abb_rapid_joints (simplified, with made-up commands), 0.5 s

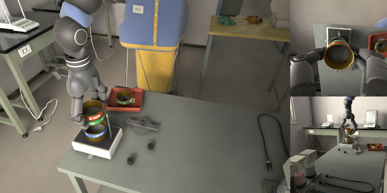R joints 122 8 -128 78 -64 37 -19, 893 -10 141, 0 0 -100, -100 5 0, 65, tips 0 -44 176, 15 42 178, -15 44 178. Torso joints 458. Base. Camera 1289 267 580, -75 -19 -63, -24 97 -1
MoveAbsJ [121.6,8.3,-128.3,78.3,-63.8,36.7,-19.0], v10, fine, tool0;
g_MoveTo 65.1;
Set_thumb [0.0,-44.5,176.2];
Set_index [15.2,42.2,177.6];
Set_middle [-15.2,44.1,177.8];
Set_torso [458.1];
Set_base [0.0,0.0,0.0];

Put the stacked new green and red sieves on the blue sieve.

MoveAbsJ [119.7,8.6,-128.2,78.7,-62.8,34.7,-18.3], v60, fine, tool0;
g_MoveTo 50.6;
Set_thumb [0.0,-29.2,173.7];
Set_index [15.2,31.1,175.8];
Set_middle [-15.2,31.1,175.8];
Set_base [0.1,0.0,0.0];
